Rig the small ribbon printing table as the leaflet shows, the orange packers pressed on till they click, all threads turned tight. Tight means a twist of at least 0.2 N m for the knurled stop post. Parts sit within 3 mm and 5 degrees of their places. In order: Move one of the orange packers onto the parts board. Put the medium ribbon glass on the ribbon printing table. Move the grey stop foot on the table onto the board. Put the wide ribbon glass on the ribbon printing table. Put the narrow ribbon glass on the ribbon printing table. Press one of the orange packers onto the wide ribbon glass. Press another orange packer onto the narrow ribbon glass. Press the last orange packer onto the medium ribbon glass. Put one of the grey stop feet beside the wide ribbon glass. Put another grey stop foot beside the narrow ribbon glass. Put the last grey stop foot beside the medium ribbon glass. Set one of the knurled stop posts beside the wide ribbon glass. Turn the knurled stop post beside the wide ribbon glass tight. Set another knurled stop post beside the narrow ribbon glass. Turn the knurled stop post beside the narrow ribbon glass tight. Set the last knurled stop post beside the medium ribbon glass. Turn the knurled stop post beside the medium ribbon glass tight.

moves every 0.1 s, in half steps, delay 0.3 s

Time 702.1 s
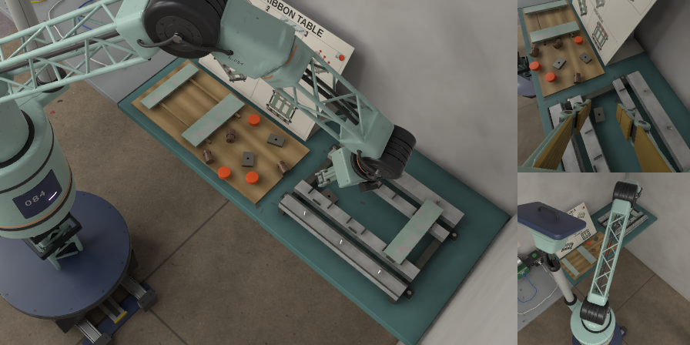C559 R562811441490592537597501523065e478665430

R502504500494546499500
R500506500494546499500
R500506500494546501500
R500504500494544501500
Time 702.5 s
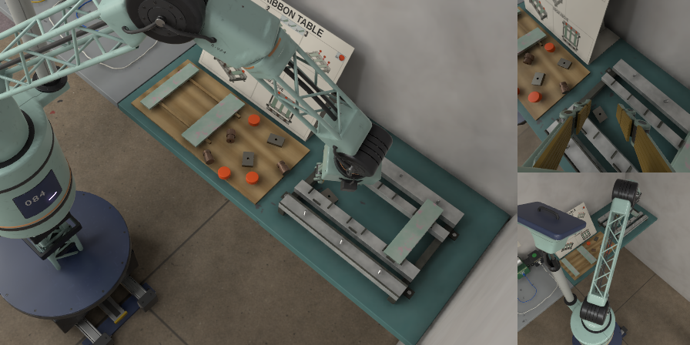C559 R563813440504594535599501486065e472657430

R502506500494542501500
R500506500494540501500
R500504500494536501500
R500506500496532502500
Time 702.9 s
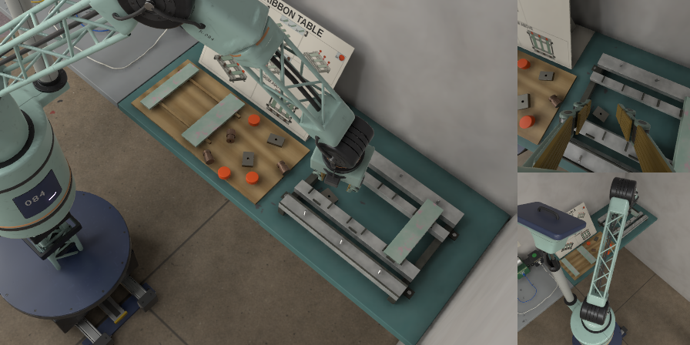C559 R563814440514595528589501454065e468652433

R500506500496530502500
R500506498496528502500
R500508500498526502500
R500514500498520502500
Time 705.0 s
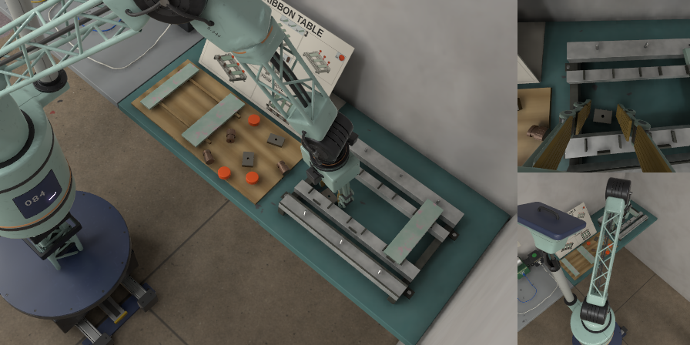C559 R563829441521597515560499420065e472655439

hold
hold
R500470500
R502440500500494500500
R500426498500470502500
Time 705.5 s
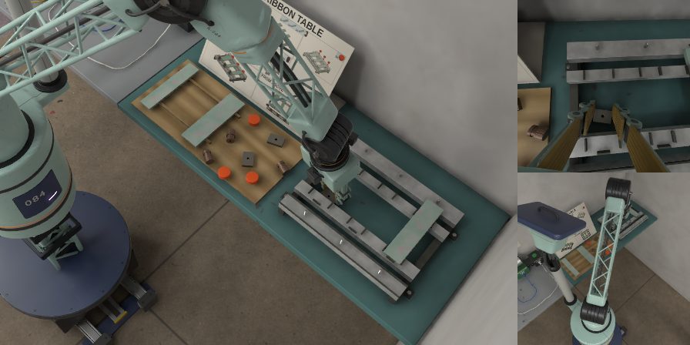C559 R563829440521597515560500420043e472655439

R509436493500444502500
R518448482502428502500
R529458469502422502500
R541478456502416502500
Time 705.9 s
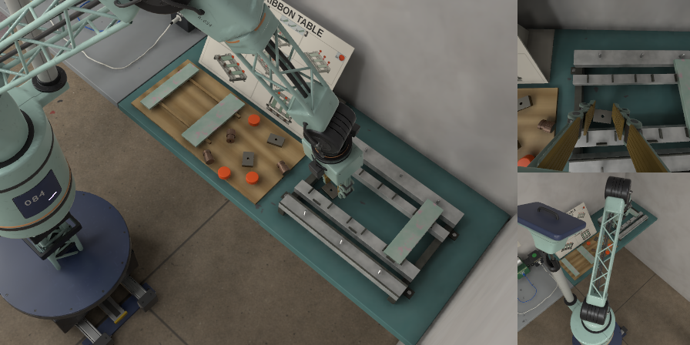C559 R563819440520597516567498425043e468650439

R547492448502418502500
R547502450502438500500
R540506458500462498500
R523504474500482498500
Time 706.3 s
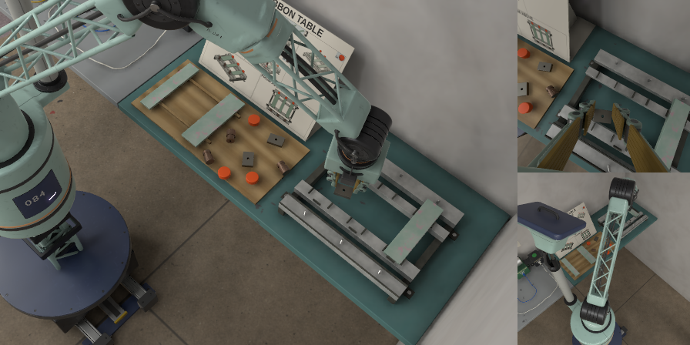C559 R569809434507597524596500473043e471656433

R507502491
hold
hold
hold
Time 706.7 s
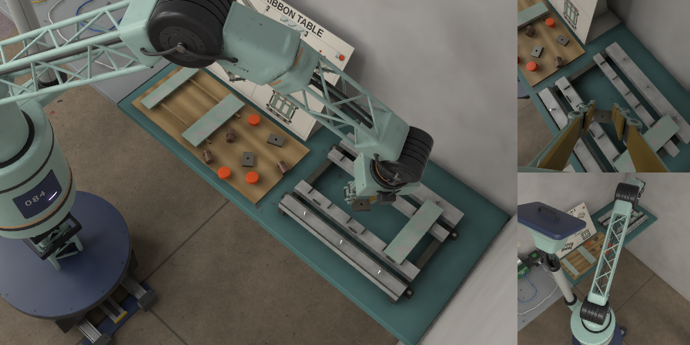C559 R577809426497596526600501506043e480668427

hold
B497500500
B491500500
B481500500
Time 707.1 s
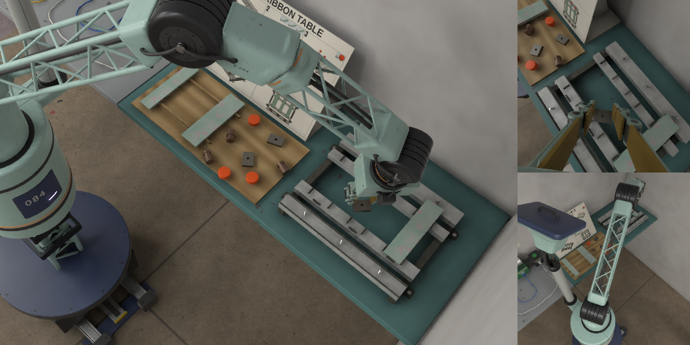C559 R577810426498597526600500506043e479668427

R500498500498500498500 B471500500
B462500501
B455500501
B448500501
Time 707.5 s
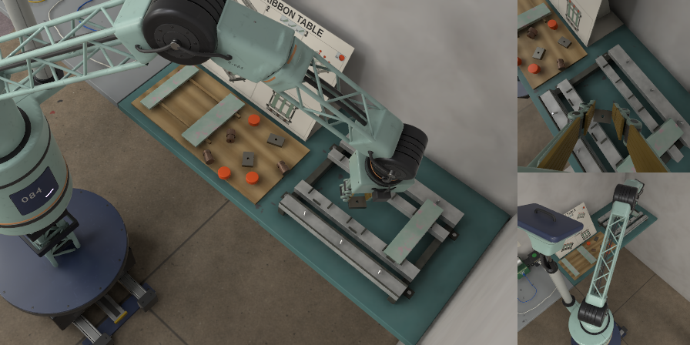C559 R573810429497596526600501506043e477668430

B442500500
B438500500
B436500501
B435500501
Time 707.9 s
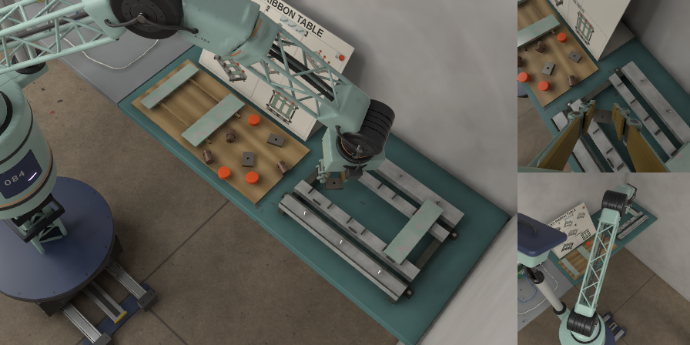C559 R558810443498597525600500507043e463668443

B435500501
B437500501
B440500501
B446500500
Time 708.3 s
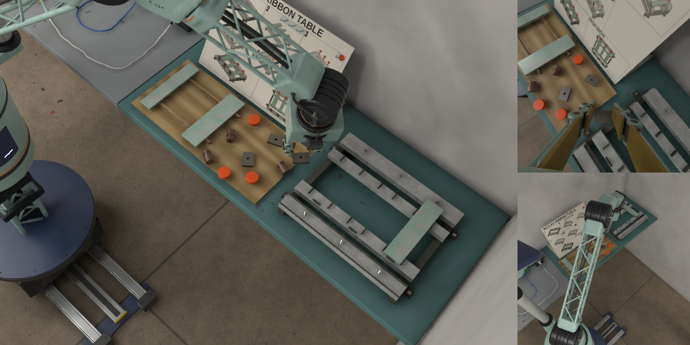C559 R538810462498597525600500507043e443668461

R500500500 B452500500
B460500501
B468500501
B477500500
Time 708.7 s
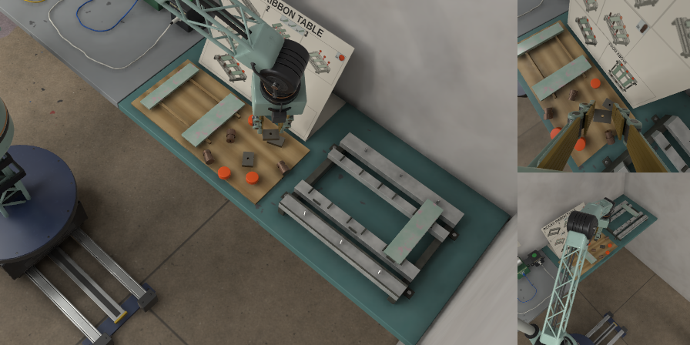C559 R519809479499597525600500507043e423668479

B487500500
hold
hold
R500500500502500502500
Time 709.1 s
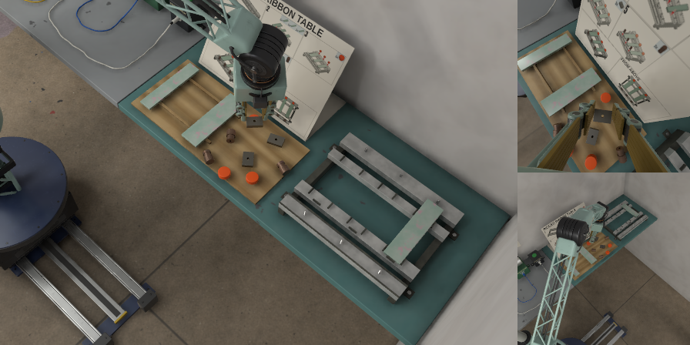C559 R509810488499597525600500507043e412667489

hold
hold
hold
R500520496
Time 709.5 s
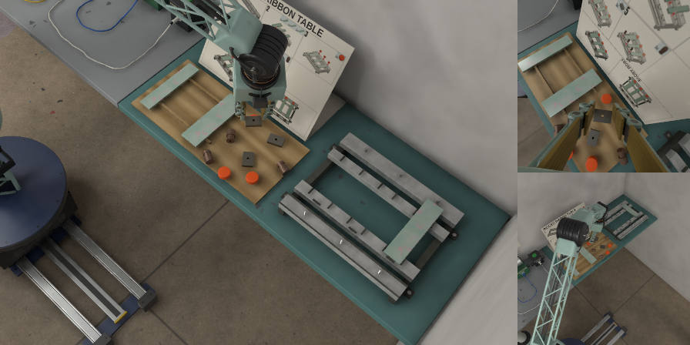C559 R509810488498597526600501507043e412668489

R501542492
R503558490500502498500
R501558490
R501548490
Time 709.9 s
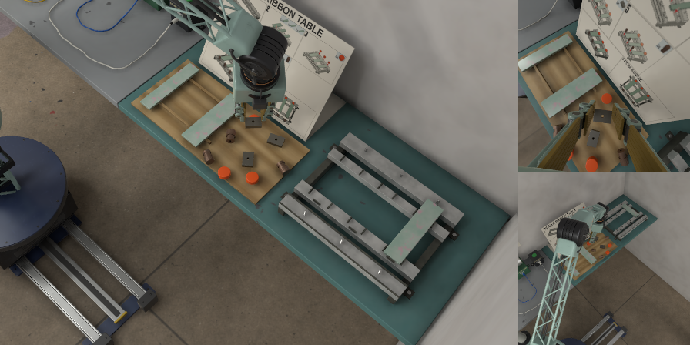C559 R509812488498597526600501507043e413669489

R501538494
R500526496
R500516498
hold
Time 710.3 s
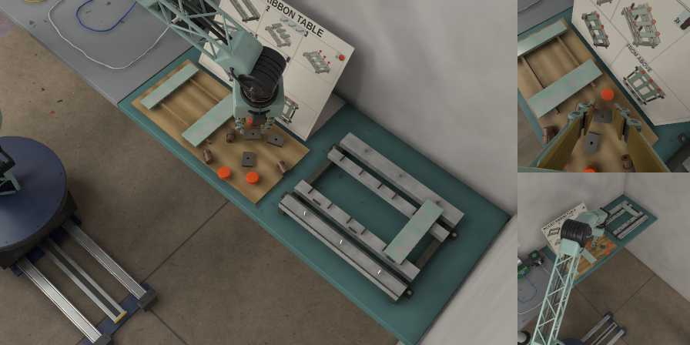C559 R510824486498596526600500506043e416675487

hold
hold
hold
hold
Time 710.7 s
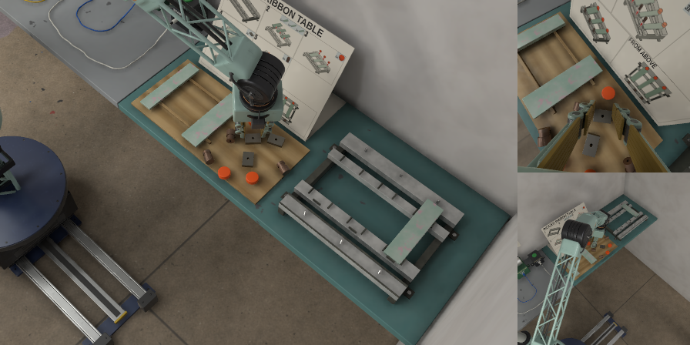C559 R510827486499597526600500506043e417677486

R502500500
hold
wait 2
R500500500500502500517
hold
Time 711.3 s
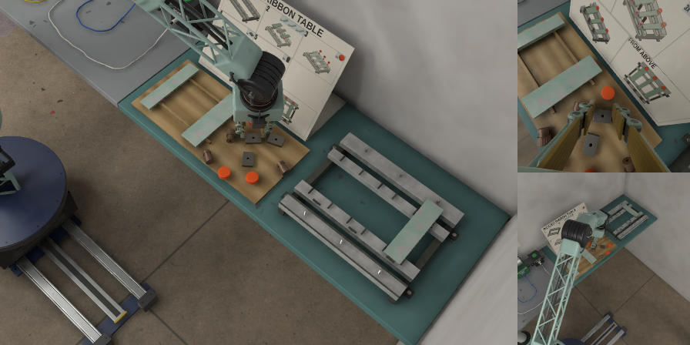C559 R510827486499597526600500506043e417677486

R500498500500500500500
hold
hold
hold
hold
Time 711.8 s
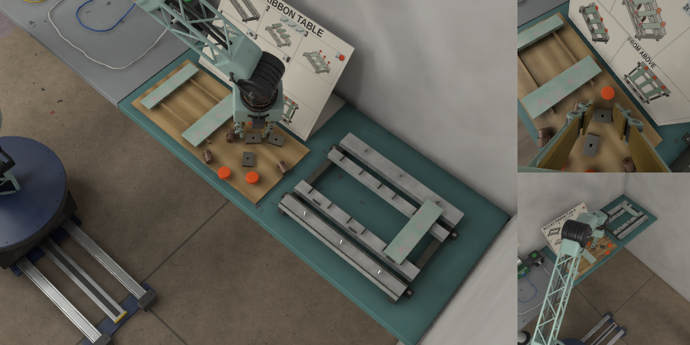C559 R510827486499597526600500505054e417677486

hold
R498474500500500500520
R490450501502502500500
R468446503516518500500
R447468507532534499500
R437484506543542496500
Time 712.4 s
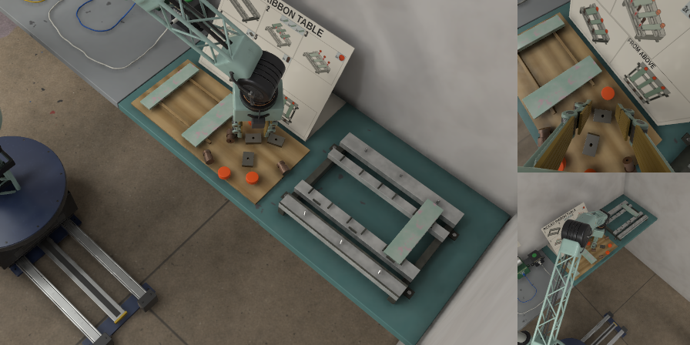C559 R510825486499597526600500506060e416676486

R441490508545542492500
R447496507545542490500
R451498505543540488500
R453498505539538488500
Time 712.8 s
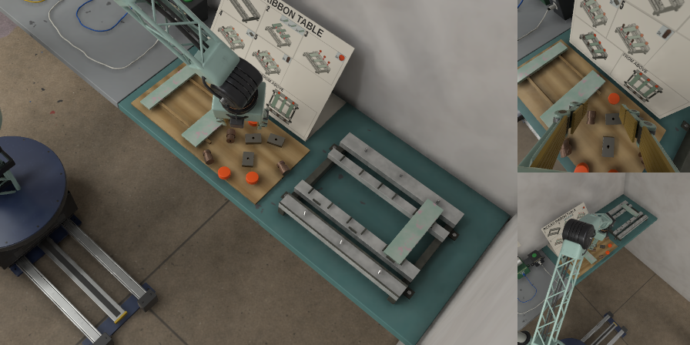C559 R501817487508591541599499485080e407665479

R453500505536536485500
R451500505532534483500
R449500503530532483500
R451500503521524486500
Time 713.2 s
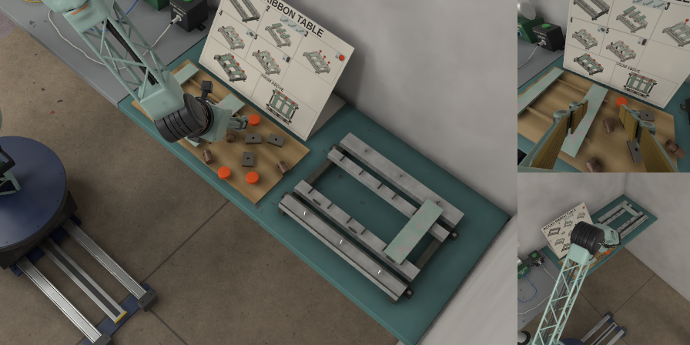C559 R490816489531574560589499455080e398660467

R455502504513514491500
R469502505508506497500
hold
hold
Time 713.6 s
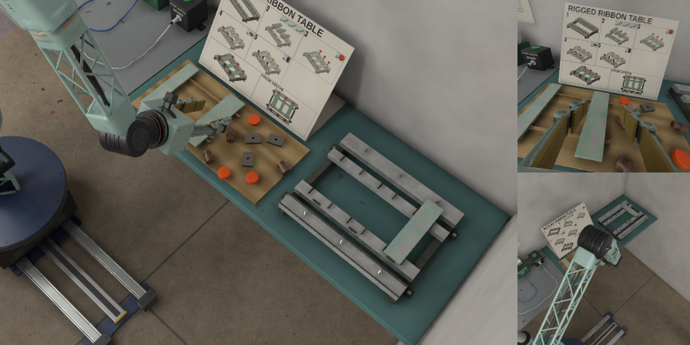C559 R480816489554557562576498435080e393659459

hold
R498524500500496502500
R498548498
R500558498
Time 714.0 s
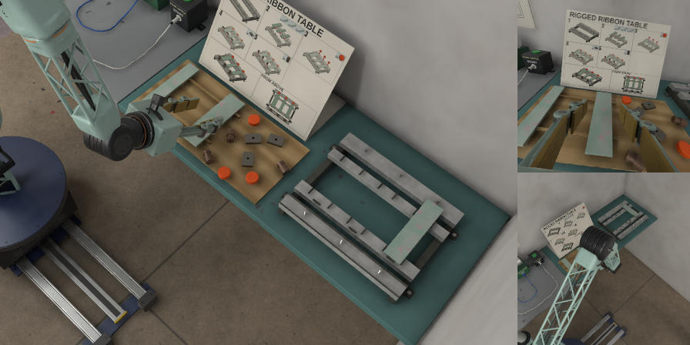C559 R476816490557554562574499433080e393659457

R500548498
R500526500
R500508500
hold
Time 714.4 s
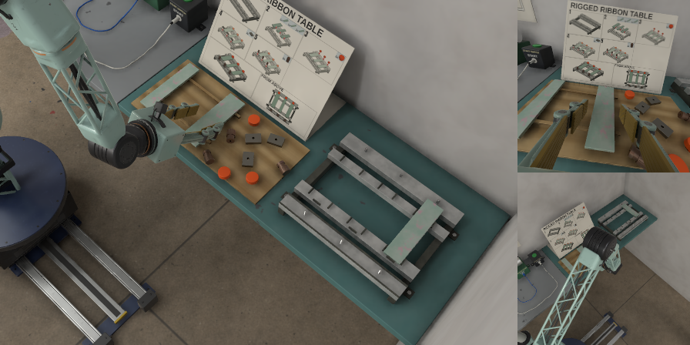C559 R476824490555555563575500434080e397666454

R500500500
R500502500500500500464
R500500500
hold
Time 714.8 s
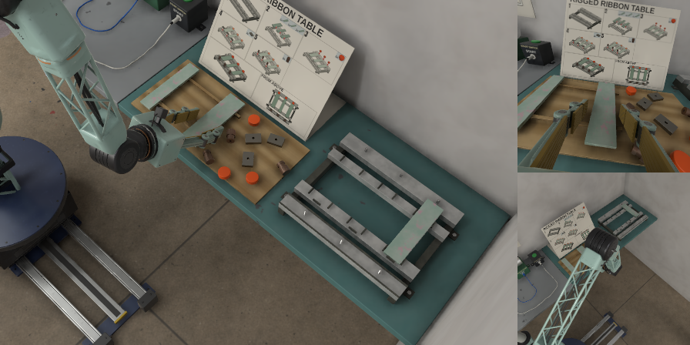C559 R476827490555554563575500434080e398669453

hold
hold
hold
hold
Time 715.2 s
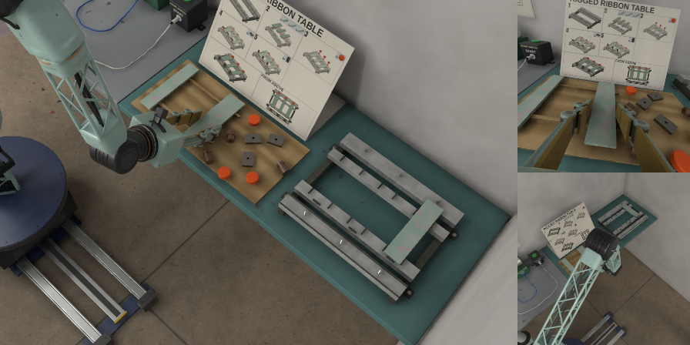C559 R476827490555554563575500434058e398669453

hold
R500472500
R504442498
R519424488
R545428474
R572452459
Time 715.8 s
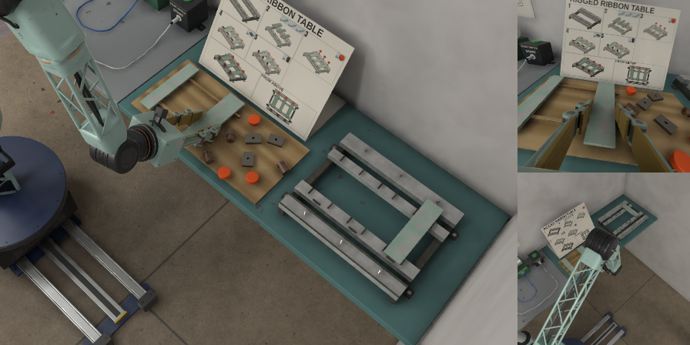C559 R476826490556554563575500434057e398667453

R594472447
R604492440
R607496438
R609498438
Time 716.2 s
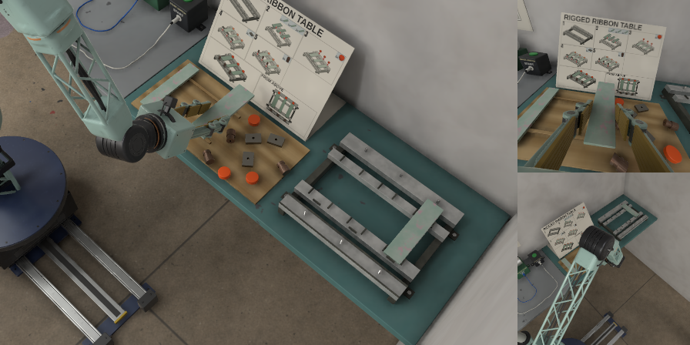C559 R484811485554556563576501435057e393659457

R611500438
R611500438
R609498438
R609498438
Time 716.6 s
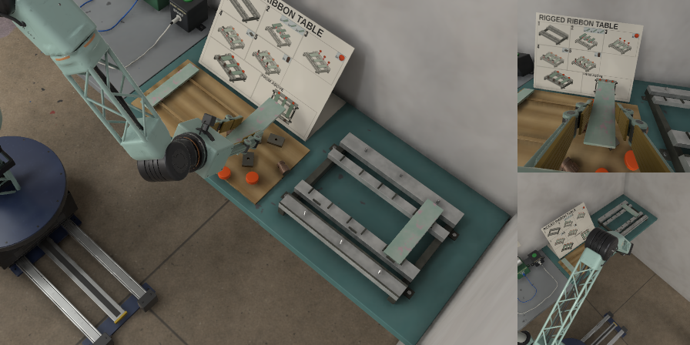C559 R507810472552556565577502436057e399670452

R608498440
R608500440
R606502444
R597504449
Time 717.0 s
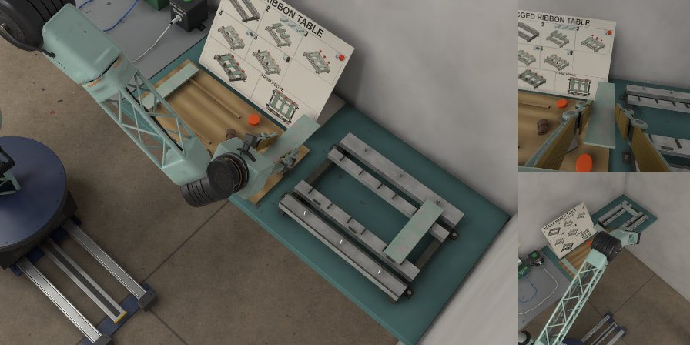C559 R530810458552556564577502436057e407687448

R587508454
R564518466
R540530480
R519522494
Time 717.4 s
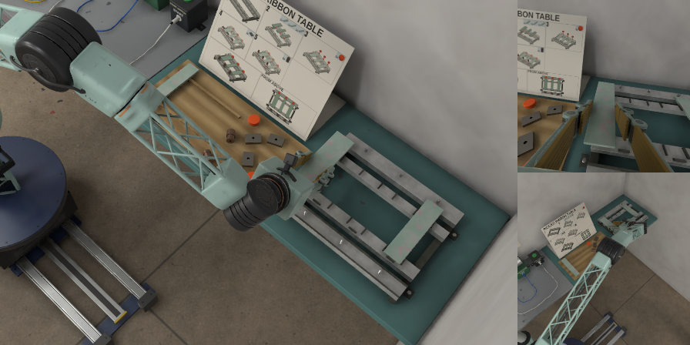C559 R551811446551557564577502436057e416710443

R506508499
hold
hold
hold
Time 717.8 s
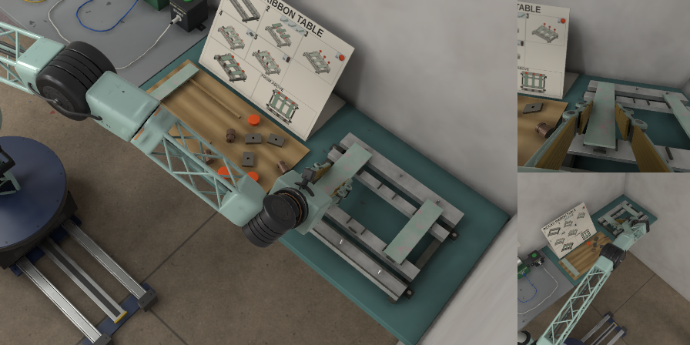C559 R561815441554555564576501435057e419726441

R500500500
R500504498
R502510498
R502514498
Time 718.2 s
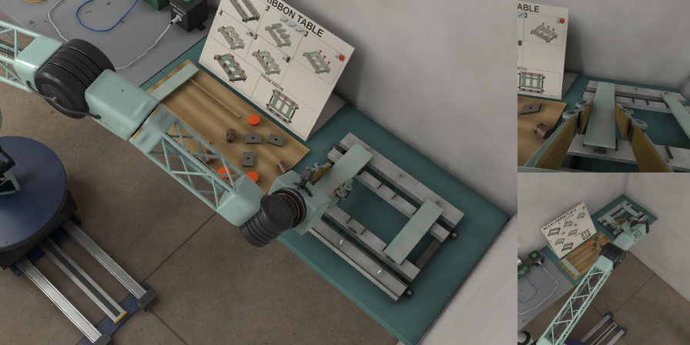C559 R561815441555555563575500434057e419724441

R502514498
R498510498500500498500
R496506496
R494500495
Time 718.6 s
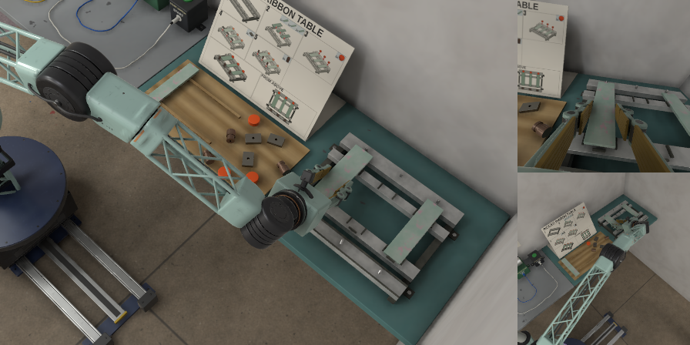C559 R561817441555555563575500434057e419727441

R496500496
hold
hold
R498500498500500502517
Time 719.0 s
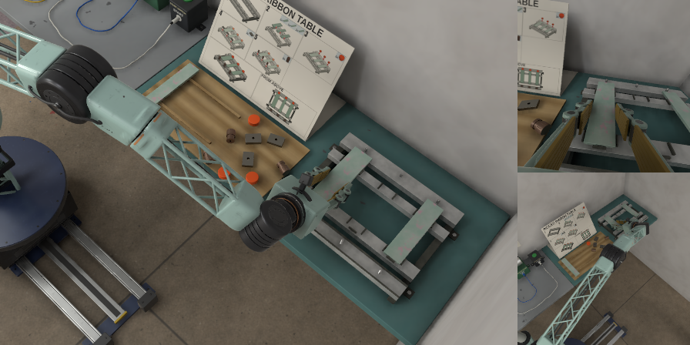C559 R561819440556554563575499434057e419727440

hold
hold
hold
hold
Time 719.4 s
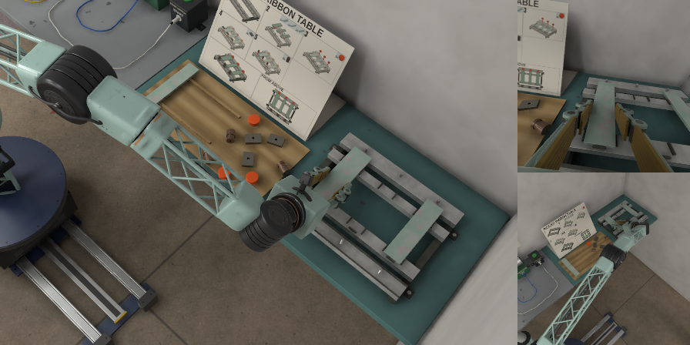C559 R561819440555554563575500434057e419728440

hold
hold
hold
R493474505
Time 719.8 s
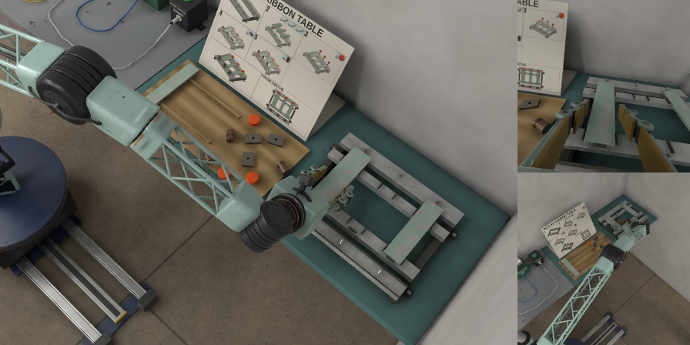C559 R561819440555555563575500434074e419728440

R483452514
R459452530
R441476544498498502500
R426488557
R417494564498498504500
